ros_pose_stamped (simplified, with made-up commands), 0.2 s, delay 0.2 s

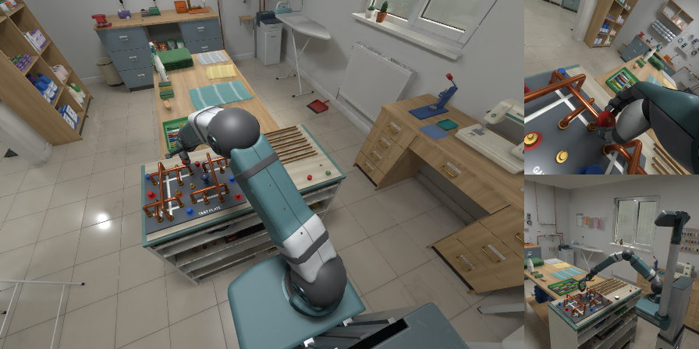R 691 253 144, -2 10 -99, 98 21 0, 31, tips 15 24 124, 24 69 125, 6 70 125. Base. Head -21 51. Camera 11 146 792, 58 -22 -78, -35 -94 0
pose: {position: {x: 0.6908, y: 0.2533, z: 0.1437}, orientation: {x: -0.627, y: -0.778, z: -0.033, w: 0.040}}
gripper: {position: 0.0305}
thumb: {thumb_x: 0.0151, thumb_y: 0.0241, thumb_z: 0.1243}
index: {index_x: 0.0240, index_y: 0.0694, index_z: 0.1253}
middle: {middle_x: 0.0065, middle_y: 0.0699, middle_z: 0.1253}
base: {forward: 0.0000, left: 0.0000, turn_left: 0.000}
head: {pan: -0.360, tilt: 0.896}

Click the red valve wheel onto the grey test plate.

pose: {position: {x: 0.6166, y: 0.3223, z: 0.1174}, orientation: {x: -0.571, y: -0.819, z: -0.030, w: 0.044}}
gripper: {position: 0.0156}
thumb: {thumb_x: 0.0170, thumb_y: 0.0400, thumb_z: 0.1206}
index: {index_x: 0.0228, index_y: 0.0607, index_z: 0.1234}
middle: {middle_x: 0.0063, middle_y: 0.0623, middle_z: 0.1231}
base: {forward: 0.0002, left: 0.0000, turn_left: 0.000}
